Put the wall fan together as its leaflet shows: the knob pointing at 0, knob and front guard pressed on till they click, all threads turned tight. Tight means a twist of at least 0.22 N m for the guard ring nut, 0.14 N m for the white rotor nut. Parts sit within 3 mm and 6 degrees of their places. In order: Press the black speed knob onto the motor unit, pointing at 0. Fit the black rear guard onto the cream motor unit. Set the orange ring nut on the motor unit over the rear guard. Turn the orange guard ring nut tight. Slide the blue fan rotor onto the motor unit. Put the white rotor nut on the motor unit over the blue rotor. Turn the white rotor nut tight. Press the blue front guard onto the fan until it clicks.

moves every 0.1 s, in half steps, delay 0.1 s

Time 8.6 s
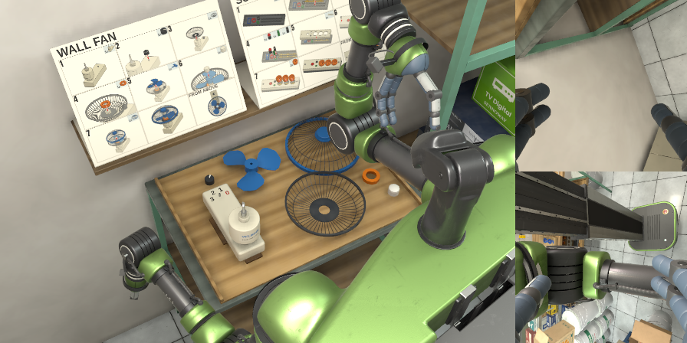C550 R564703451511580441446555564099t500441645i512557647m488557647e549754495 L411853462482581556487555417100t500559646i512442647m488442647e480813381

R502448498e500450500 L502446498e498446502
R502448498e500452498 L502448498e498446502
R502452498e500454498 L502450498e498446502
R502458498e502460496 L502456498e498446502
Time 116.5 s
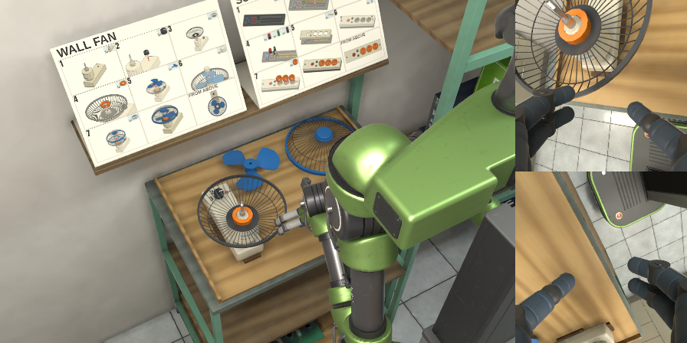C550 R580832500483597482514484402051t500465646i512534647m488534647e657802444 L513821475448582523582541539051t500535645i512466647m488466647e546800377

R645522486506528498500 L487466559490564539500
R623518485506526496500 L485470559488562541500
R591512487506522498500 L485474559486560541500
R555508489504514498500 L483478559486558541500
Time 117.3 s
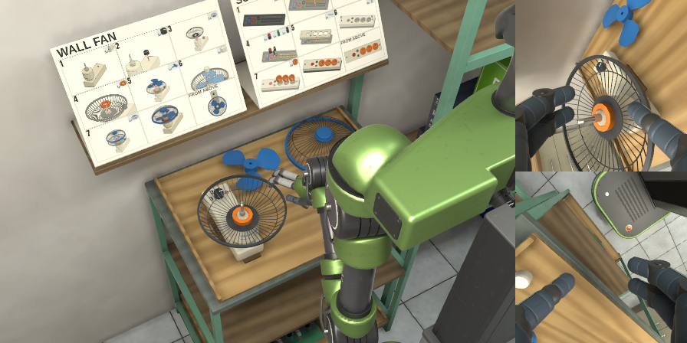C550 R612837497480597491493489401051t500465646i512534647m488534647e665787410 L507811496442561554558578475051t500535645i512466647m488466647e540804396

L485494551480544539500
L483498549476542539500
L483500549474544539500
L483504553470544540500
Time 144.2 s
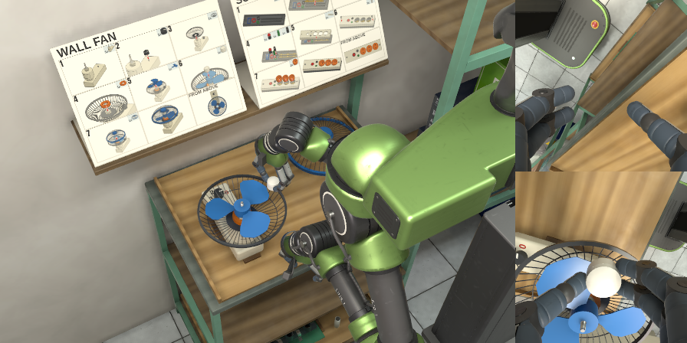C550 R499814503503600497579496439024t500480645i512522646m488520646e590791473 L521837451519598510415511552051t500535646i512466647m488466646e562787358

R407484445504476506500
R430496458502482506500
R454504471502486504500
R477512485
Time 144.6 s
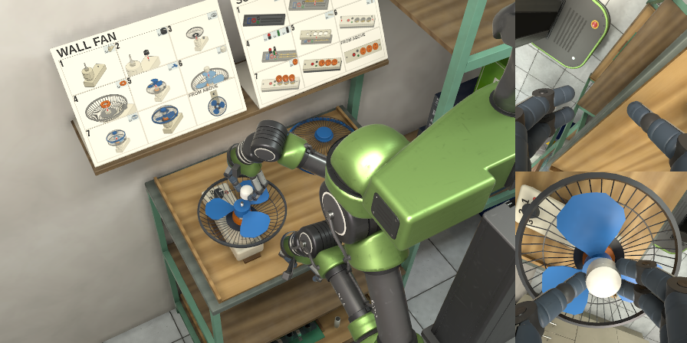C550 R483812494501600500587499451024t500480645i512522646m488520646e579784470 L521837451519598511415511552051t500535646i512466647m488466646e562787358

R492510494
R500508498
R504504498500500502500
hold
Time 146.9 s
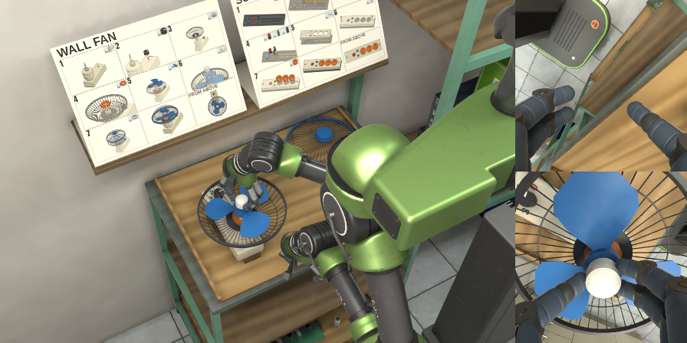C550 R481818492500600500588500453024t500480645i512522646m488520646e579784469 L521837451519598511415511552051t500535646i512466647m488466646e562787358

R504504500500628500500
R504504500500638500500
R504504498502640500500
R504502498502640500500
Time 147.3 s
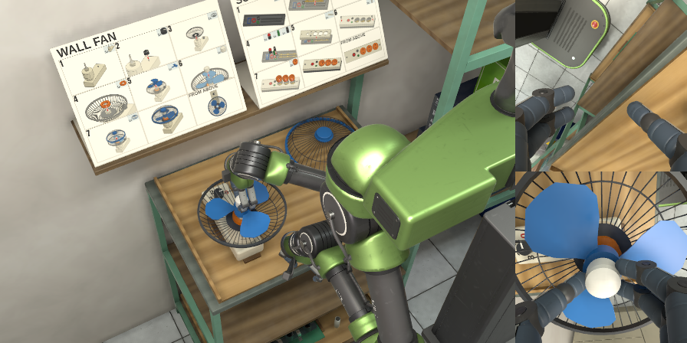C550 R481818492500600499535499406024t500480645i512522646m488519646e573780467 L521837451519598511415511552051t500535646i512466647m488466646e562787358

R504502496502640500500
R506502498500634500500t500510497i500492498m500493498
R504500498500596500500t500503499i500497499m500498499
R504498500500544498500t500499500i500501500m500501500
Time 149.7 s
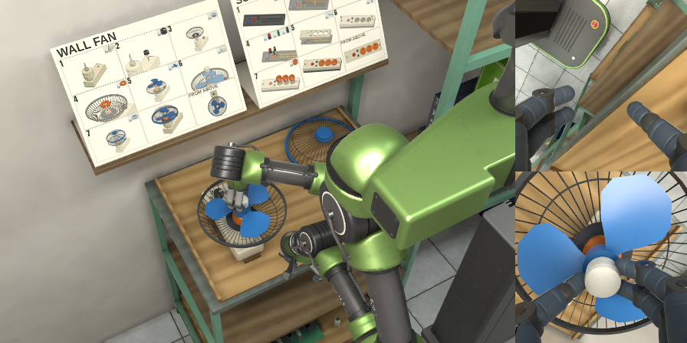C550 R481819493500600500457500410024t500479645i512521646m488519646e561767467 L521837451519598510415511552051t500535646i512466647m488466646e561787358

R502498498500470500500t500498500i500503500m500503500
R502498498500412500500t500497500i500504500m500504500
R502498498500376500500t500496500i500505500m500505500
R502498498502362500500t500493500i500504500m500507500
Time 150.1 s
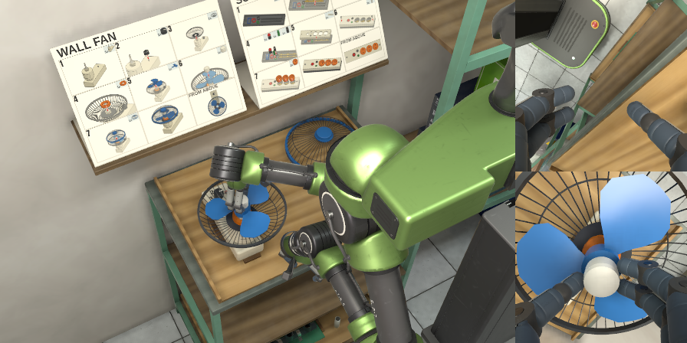C550 R481819492500600500474500403030t500476646i512525647m488522647e561767467 L521837451519598511415511552051t500535646i512466647m488466646e561787357

R502498500502360500500t500495500i500503500
R502498500502360500500t500501500i500498500m500501500
R502498500502360500500t500503500m500498500
R502498500502368500500t500504500i500496500m500496500
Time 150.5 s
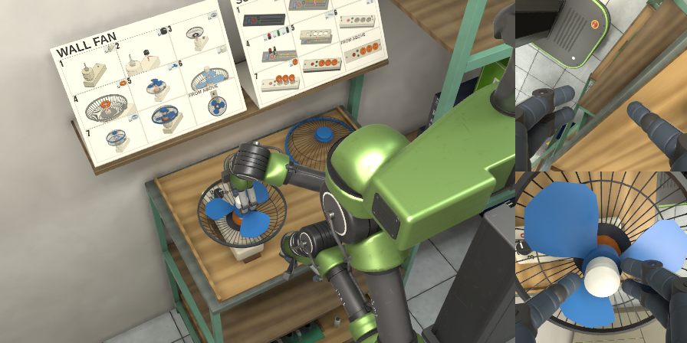C550 R481818492500600500554500416038t500472646i512527647m488527647e573780466 L521837451519598510415511552051t500535646i512466647m488466646e562787358

R502498500502406502500t500505500i500495500m500495500
Rt500505500i500495500m500495500
Rt500505500i500495500m500495500
Rt500505500i500500499m500495500
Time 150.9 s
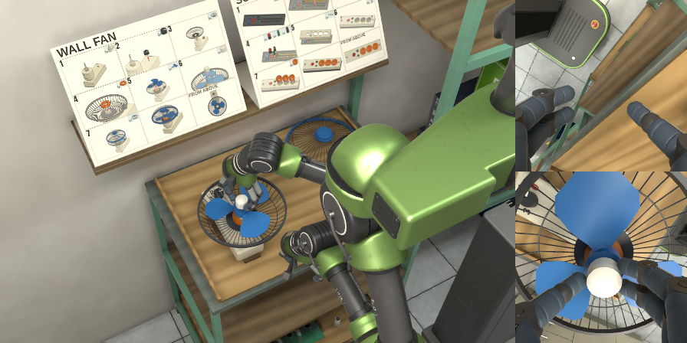C550 R481818492500600501589501454028t500478646i512524647m488522647e579784469 L521837451519598510415511552051t500535646i512466647m488466646e562787358

Rt500501500i500499500m500499500
Rt500505498i500494498m500496498
Rt500509496i500490497m500492497
Rt500509496
R504498500500500500500t500509497
R504498500500524500500i500491498m500492498
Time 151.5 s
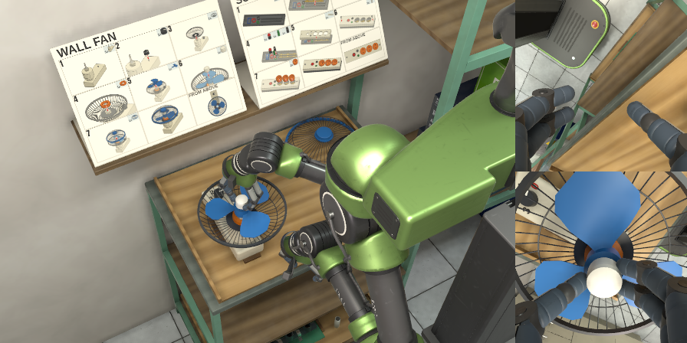C550 R481818492500600500589500453024t500480645i512523646m488521646e579785469 L521837451519598510415511552051t500535646i512466647m488466646e562787358

R504498500500568500500
R504498502500610500500
R504498502500632500500
R504498502500638502500
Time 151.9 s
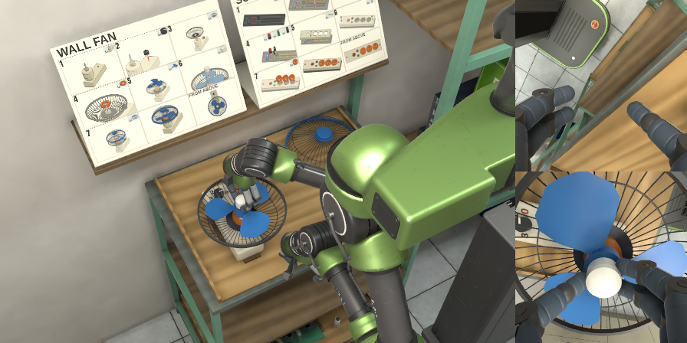C550 R481819492500600500562500422024t500480645i512522646m488520646e576783468 L521837451519598510415511552051t500535646i512466647m488466646e562787358

R504498502500640502500
R504498502500640502500
R506498502500640500500t500510497i500490498m500492498
R506498500502614500500t500505499i500495499m500496499
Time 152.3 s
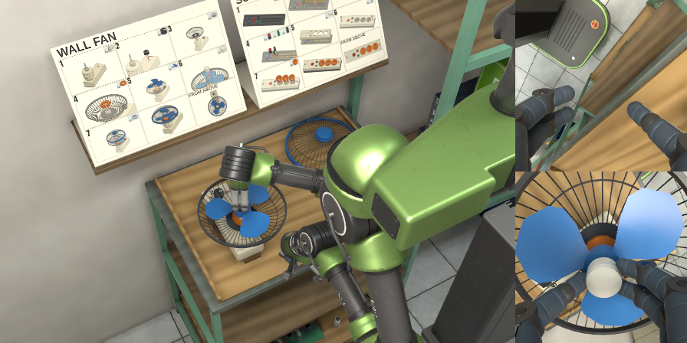C550 R482819493499600499484499401024t500480645i512522647m488520646e566773466 L521837451519598510415511552051t500535646i512466647m488466646e561787358

R506498498502572498500t500499500i500499500m500499500
R504498498500506500500t500498500i500501500m500501500
R502498498500438500500t500497500i500503500m500503500
R502498498500390500500t500497500i500504500m500504500
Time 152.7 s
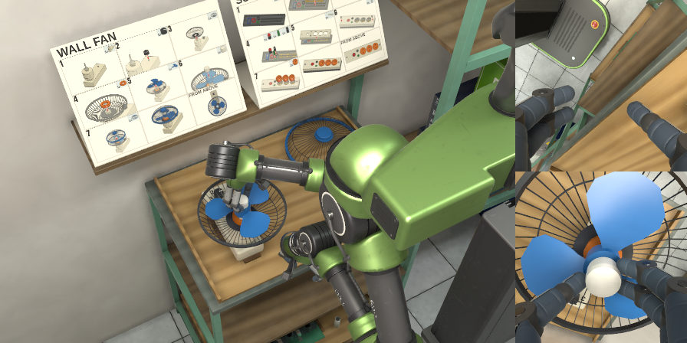C550 R482818493500600500451500413027t500478645i512523647m488521647e559763468 L521837451519598511415511552051t500535646i512466647m488466646e561787358

R504498498502366500500t500494500i500506500m500507500
R502498498502360500500t500494500i500504500
R502498500502360500500i500502500
R500498500502360500500t500501500i500497500m500498500
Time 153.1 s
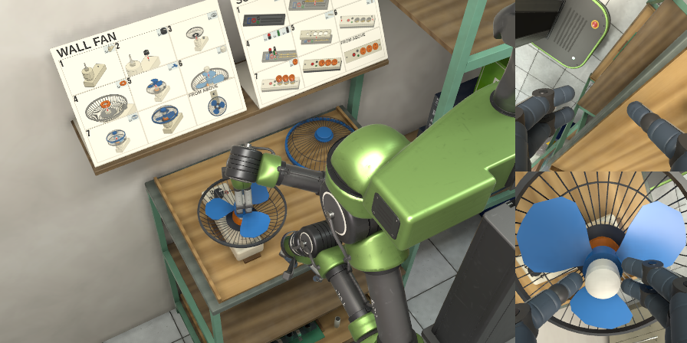C550 R482819492500600500526500403039t500472645i512529647m488527647e569776466 L522837451519598510415511552051t500535646i512466647m488466646e561787358

R502498500502360500500
R502498500502386502500t500505500i500494500m500495500
R502498500502430502500t500505500i500494500m500495500
R502498500500496502500i500494500m500495500
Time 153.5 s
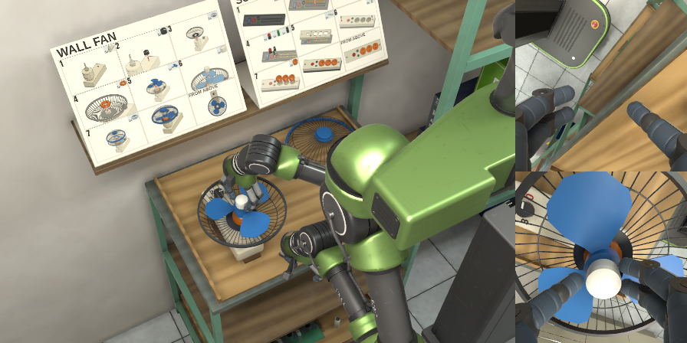C550 R481818492500600500585500448032t500475645i512525647m488524647e578784469 L521837451519598510415511552051t500535646i512466647m488466646e562787358

R504500500498562500500t500504500i500494500m500495500
R504500500498610500500t500504500i500499499m500500499
R504498500500634500500t500502499i500497499m500497499
R502498500502640500500t500507498i500495498m500493498
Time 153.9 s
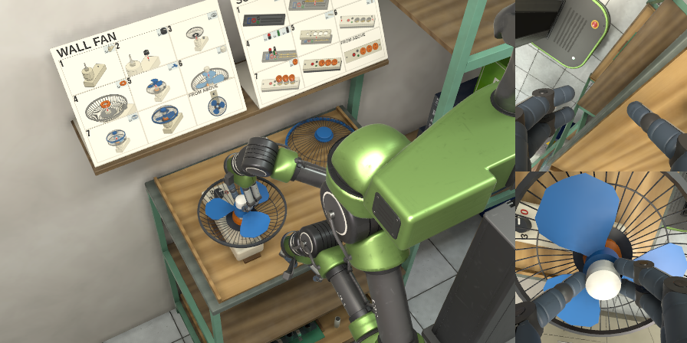C550 R482819492500600499563499422027t500478646i512521647m488523647e577783468 L521837451519598510415511552051t500535646i512466647m488466646e562787358

R504496500502642500500t500512495i500490497m500488496
R504496500502640500500t500513495i500490497m500487496
R504496500502640500500i500490497
R504494500502616500500t500506499i500495499m500494499
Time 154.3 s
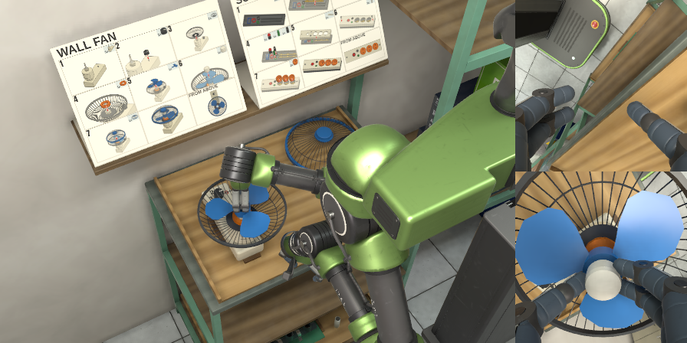C550 R482819492500600499485499401024t500480645i512520646m488521646e566773466 L521837451519598511415511552051t500535646i512466647m488466646e562787358

R504494502502574500500t500499500i500501500m500501500
R504496502500508500500t500498500i500502500m500502500
R502496502500440500500t500497500i500503500m500503500
R502498500500390500500t500496500i500503500m500504500
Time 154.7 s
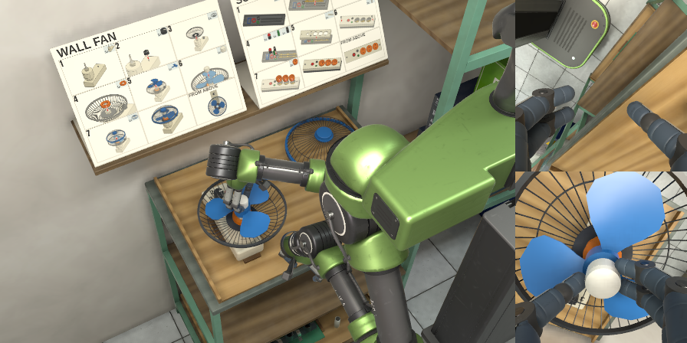C550 R482819492499600500448500414027t500478645i512522647m488523647e559763468 L521837451519598511415511552051t500535646i512466647m488466646e561787358

R502498498502368498500t500494500i500506500m500505500
R502498498502362500500t500494500
R502498498502360500500t500496500
R502498500502360500500t500503500i500496500m500497500
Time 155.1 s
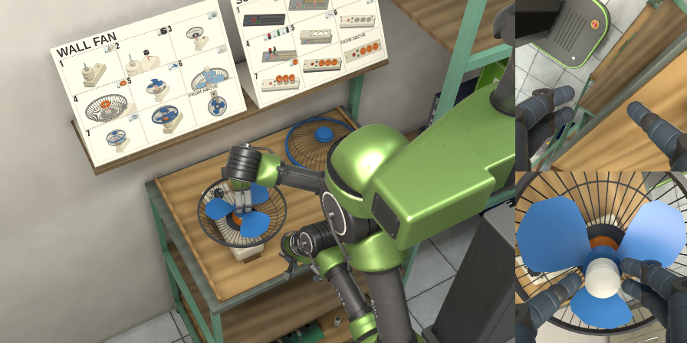C550 R481819492500600499526499403039t500471645i512528647m488528647e569776466 L521837451519598511415511552051t500535646i512466647m488466646e561787358

R502498500502360500500t500509499i500492499m500493499
R502498500502386502500t500504501i500494500m500495500
R502498500502430502500t500504501i500495500m500495500
Rt500503501i500501500m500499501
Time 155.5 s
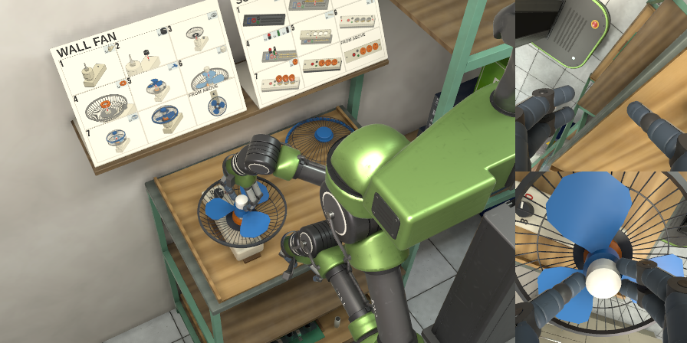C550 R481819492500600500585500448029t500477645i512523647m488523646e578784469 L521837451519598510415511552051t500535646i512466647m488466646e562787358

Rt500505500i500501500m500501500
Rt500506500
Rt500505498i500494499m500495499
Rt500509496i500490497m500489497
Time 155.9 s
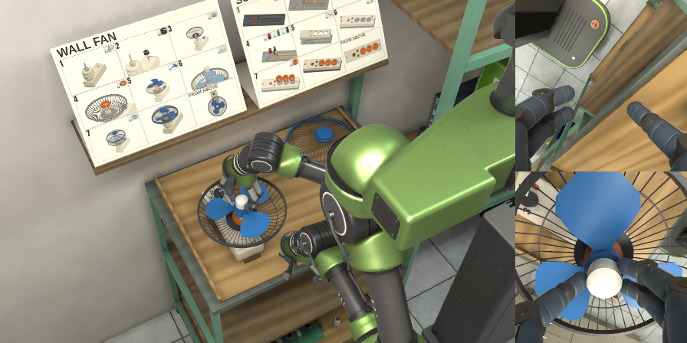C550 R481818492500600501589501454027t500480646i512524647m488524647e579785469 L521837451519598511415511552051t500535646i512466647m488466646e562787358

Rt500511495i500488496m500487496
Ri500490497m500489497
R504498500
R506496500
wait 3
R506496500500546500500
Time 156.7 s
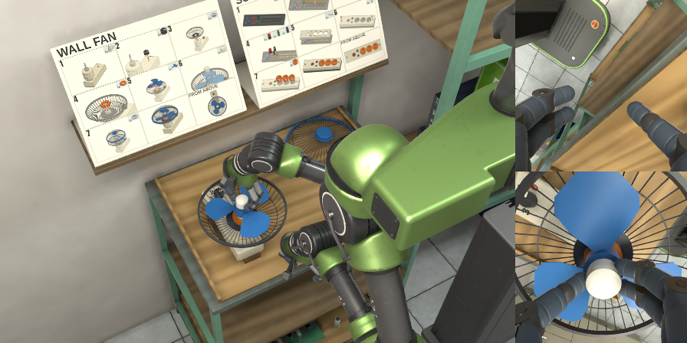C550 R481819492500600500589500454024t500480645i512521646m488522646e579785469 L521837451519598510415511552051t500535646i512466647m488466646e562787358

R506496500498592500500
R504496500500628502500
R504496498500636502500t500513496m500489497
R504496498502640500500t500514495i500490497
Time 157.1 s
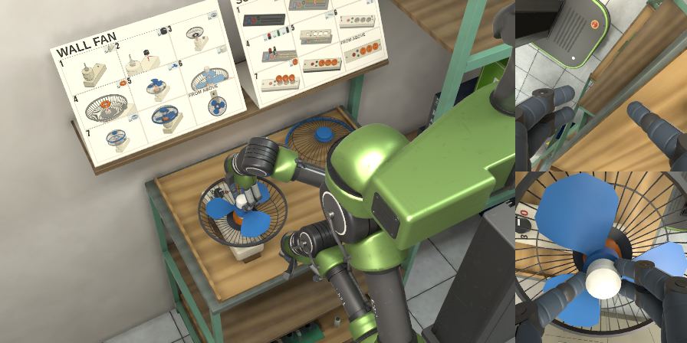C550 R482819493500600499562499422024t500480645i512520646m488522646e576782467 L521837451519598510415511552051t500535646i512466647m488466646e562787358

R504496498500640500500
R506496498500640500500
R506496498500632500500t500511496i500493498m500491497
R506496500502594500500t500504499i500498499m500497499
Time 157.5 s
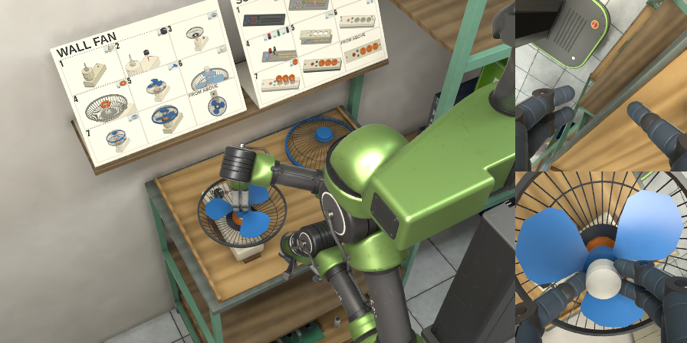C550 R482819492500600499484499401024t500480645i512520646m488522646e565772466 L521837451519598510415511552051t500535646i512466647m488466646e561787357

R506494500502542500500t500499500i500501500m500501500
R504496500500468500500t500497500i500502500m500502500
R502496500500412500500t500496500i500503500m500503500
R502498498500376500500t500496500i500503500m500504500
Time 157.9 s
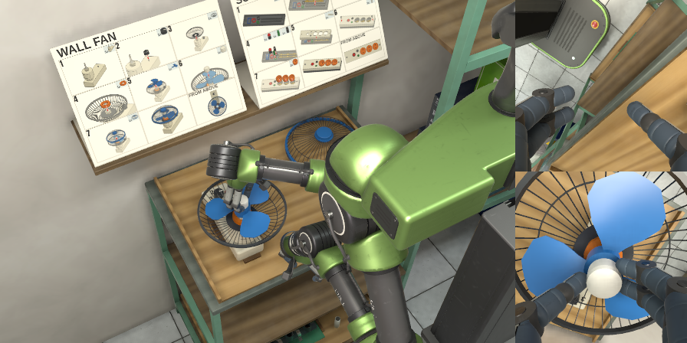C550 R482818493500600500451500413028t500478645i512523647m488524647e560765467 L521837451519598510415511552051t500535646i512466647m488466646e561787357

R502498498502362500500t500493500i500505500m500504500
R502498498502360500500
R502498500502360500500t500499500i500499500m500498500
R502498500502360500500t500502500i500498500
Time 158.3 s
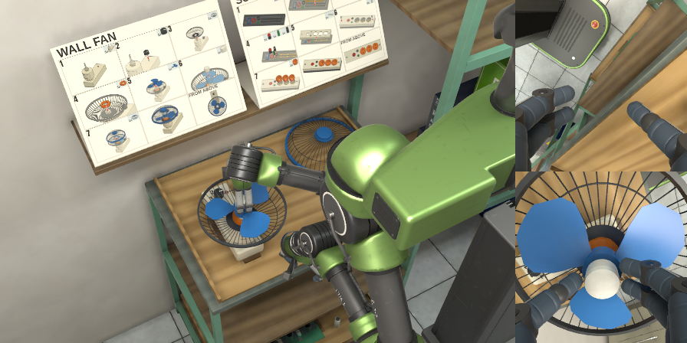C550 R482818492500600499516499401037t500473645i512526647m488527647e571778466 L522837451519598510415511552051t500535646i512466647m488466646e561787358

R502498500502368500500t500504500i500496500m500496500
R502498500502406502500t500505500i500495500m500495500
R502498500502460502500t500505500i500495500m500495500
R502498500500532502500t500505500i500495500m500495500
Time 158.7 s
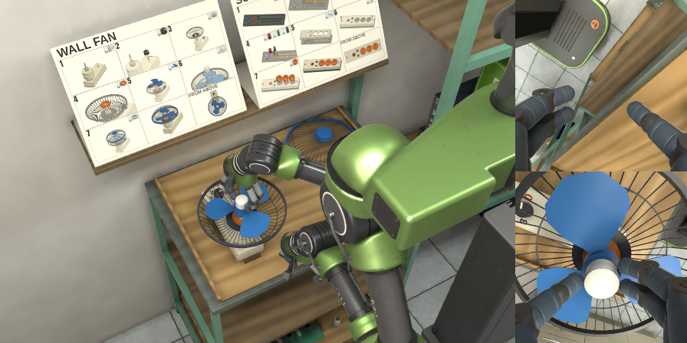C550 R482818492501600500582499443033t500474645i512524647m488525647e579784469 L521837451519598511415511552051t500535646i512466647m488466646e562787358

R504500500498588500500t500502500i500495500m500499500
R504500500498624500500t500499500i500495500
R504498500500638502500t500503499i500499500m500496499
R504498500502640502500t500509497i500496498m500491497
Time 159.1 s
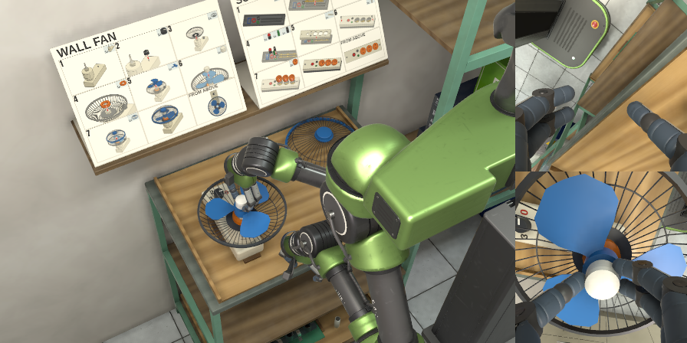C550 R482819492500600499563499422027t500477646i512519647m488523647e576782467 L521837451519598510415511552051t500535646i512466647m488466646e562787358

R502498500502642500500t500515495i500493497m500488496
R502496500502642500500i500491497m500487496
R504494502502634500500t500510497i500494498m500491498
R504494502502594498500t500503499i500498499m500497499
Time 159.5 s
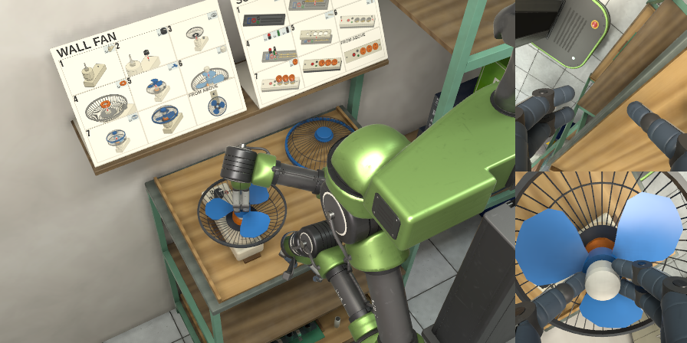C550 R482819492499600499495499400024t500479645i512518646m488521647e565772466 L521837451519598511415511552051t500535646i512466647m488466646e562787358

R504494502500542498500t500498500i500501500m500501500
R502496502500470498500t500497500i500502500m500502500
R502496502500414500500t500496500i500503500m500503500
R502498502500376500500t500496500i500504500m500504500
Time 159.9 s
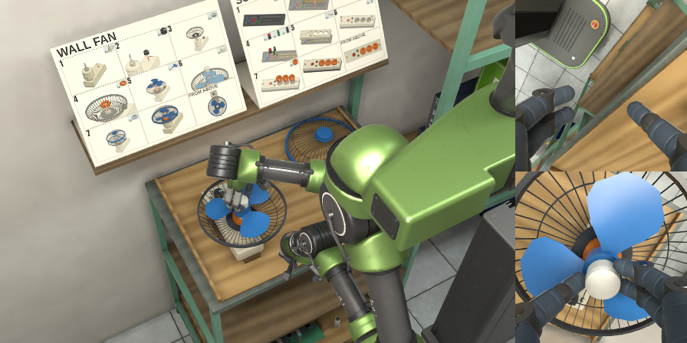C550 R482819492500600500452500412028t500477645i512521646m488523647e560765467 L521837451519598511415511552051t500535646i512466647m488466646e561787358

R504498500502364500500t500494500i500507500m500505500
R504498498502360500500t500496500
R502498498502360500500t500501500i500501500m500499499
R502498500502360500500
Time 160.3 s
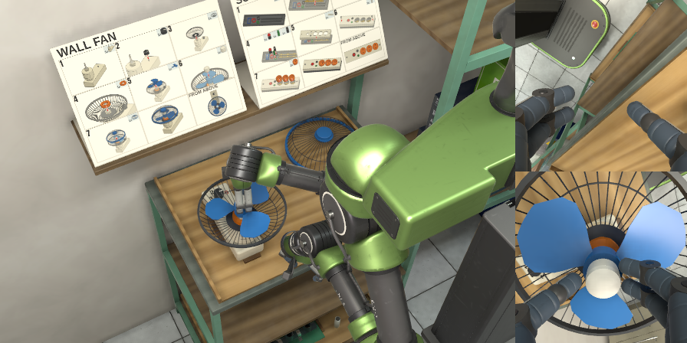C550 R482818492500600499526499403039t500471645i512527646m488528647e571778466 L521837451519598511415511552051t500535646i512466647m488466646e561787358

R502498500502368502500i500496500m500495500
R502498500502408502500t500504500i500495500m500496500
R502498500502452502500t500504500i500495500m500496500
Ri500495500m500495500
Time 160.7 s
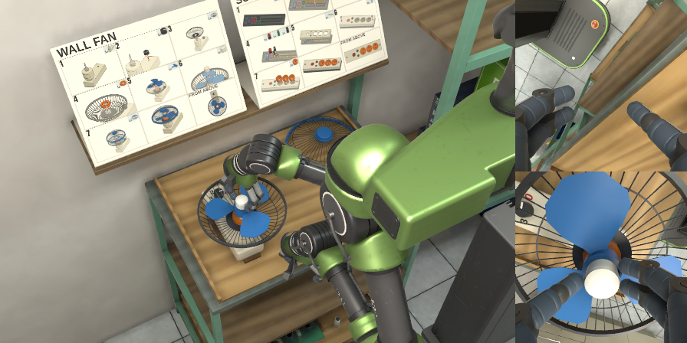C550 R482818492500600500586500448033t500474645i512524646m488524647e579785469 L521837451519598510415511552051t500535646i512466647m488466646e562787358

Rt500504500i500495500m500500501
Rt500499500i500499500m500499500
Rt500505499i500497499m500496499
Rt500510497i500493497m500491497
R504500500500508500500t500509497m500492498
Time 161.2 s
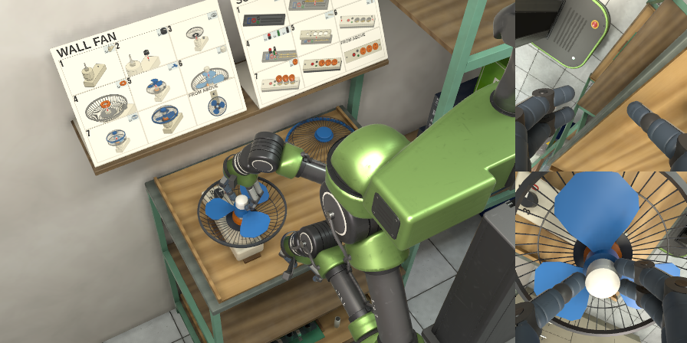C550 R481818492500600501589501454027t500477645i512521647m488522647e579785469 L521837451519598511415511552051t500535646i512466647m488466646e562787358

R504500500498546500500t500510497i500492498m500492498
R506498498498590500500m500492498
R506498498500624500500
R504498498502638500500t500510497m500492498
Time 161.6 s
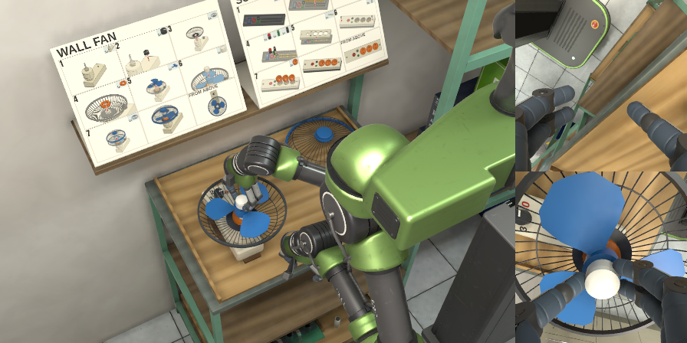C550 R482818492500600499570499429025t500478645i512519646m488521646e578784468 L521837451519598510415511552051t500535646i512466647m488466646e562787358

R504498498502640500500t500512496i500493498m500491497
R504498498502640502500i500492498m500490497
R504498498500640502500t500513495i500491497
R504498498500632500500t500510497i500493498m500492498
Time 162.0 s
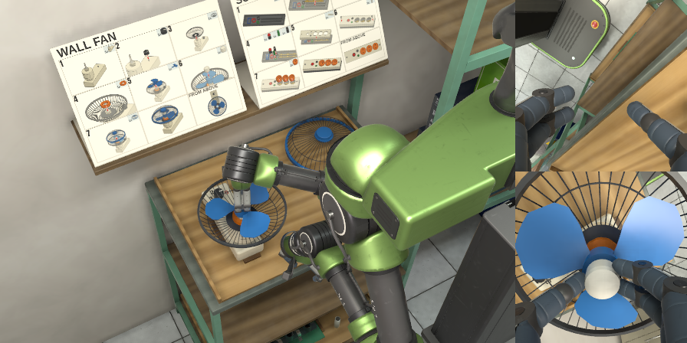C550 R482819492500600500495500400024t500479645i512519646m488521646e568775466 L521837451519598510415511552051t500535646i512466647m488466646e561787358

R504498500500594498500t500503499i500498499m500497499
R504500500500542498500t500499500i500501500m500501500
R502500502500470500500t500497500i500502500m500502500
R502500500500412500500t500497500i500503500m500503500
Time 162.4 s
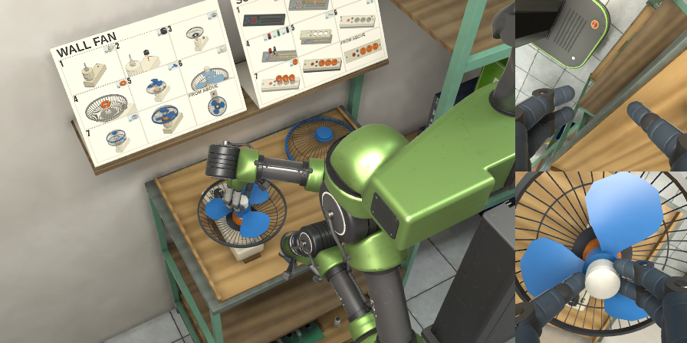C550 R482819492500600500447500415026t500478645i512520646m488522646e559763468 L521837451519598510415511552051t500535646i512466647m488466646e561787358

R502500500500376500500t500496500i500504500m500504500
R502498500500362500500t500495500i500507500m500505500
R500498500502360502500
R500498500502360502500t500501500i500501500m500499500
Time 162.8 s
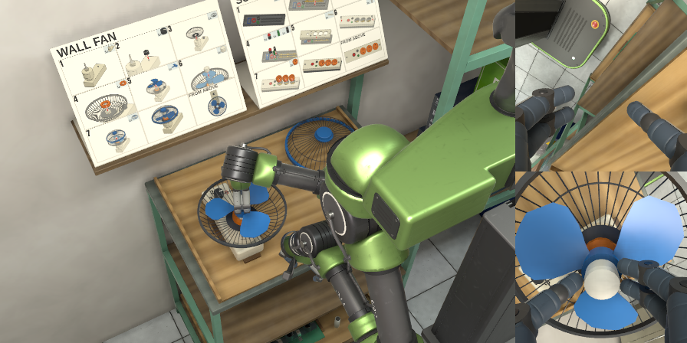C550 R482819492501600499515498401036t500472645i512526646m488527647e567774466 L521837451519598510415511552051t500535646i512466647m488466646e561787357

R502498498502360502500
R502498500500368502500i500496500m500496500
R502498500500408502500t500504500i500496500m500495500
R502498502500460502500i500496500m500495500
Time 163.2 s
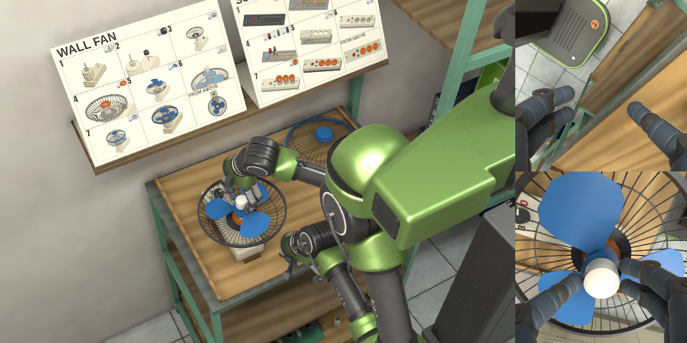C550 R481819492501600499582499443033t500474645i512525646m488525647e577783468 L521837451519598511415511552051t500535646i512466647m488466646e562787358

R504498500500532502500t500504500i500496500m500495500
R504500500500588500500t500504501i500496500m500500499
R504498500500624500500i500496501m500501500
R502498498500636500500t500502500i500499500m500497500
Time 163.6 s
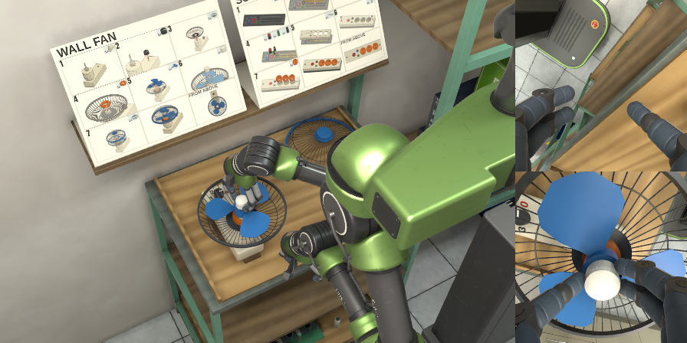C550 R482819492501600499570499428027t500478646i512521647m488522646e577783468 L521837451519598510415511552051t500535646i512466647m488466646e562787358

R504498500502640500500t500507497i500495498m500493498
R504498498502642498500t500512495i500490496m500488497
R504498500502642498500t500513495
R504496500502634498500t500509497i500492498m500493498
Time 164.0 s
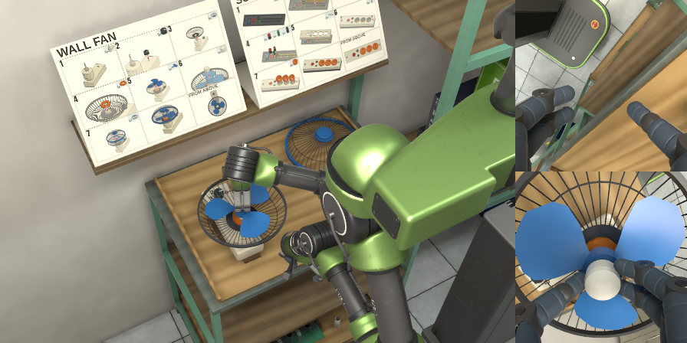C550 R482819492500600499495499400024t500479645i512521646m488520646e568775466 L521837451519598510415511552051t500535646i512466647m488466646e562787358

R506496500502596498500t500503499i500498499m500498499
R504496500502544498500t500499500i500501500m500501500
R502496500500470500500t500497500i500503500m500503500
R502498500500412500500t500496500i500504500m500504500
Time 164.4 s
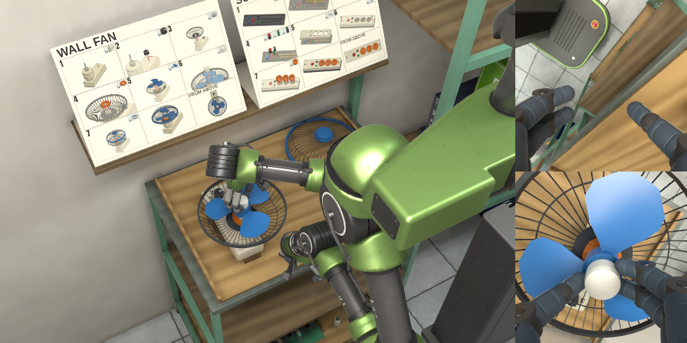C550 R482819492500600500448500415027t500478645i512522646m488521646e559763468 L521837451519598510415511552051t500535646i512466647m488466646e561787358

R504498500500376500500t500496500i500504500m500505500
R504498498502364500500t500495500i500505500m500506500
R504498498502362502500
R502500498500360502500t500500501i500499500m500500501
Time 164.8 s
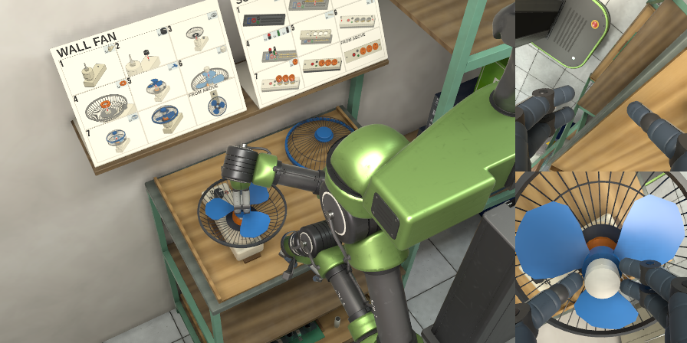C550 R482819492500600499515499401037t500472645i512527646m488527646e567774466 L521837451519598511415511552051t500535646i512466647m488466646e561787357

R502500500500360502500t500505499i500495499m500495499
R502498500502368502500t500503500i500497500m500497500
R502498500502406502500t500505500i500496500m500495500
Ri500496501m500496501
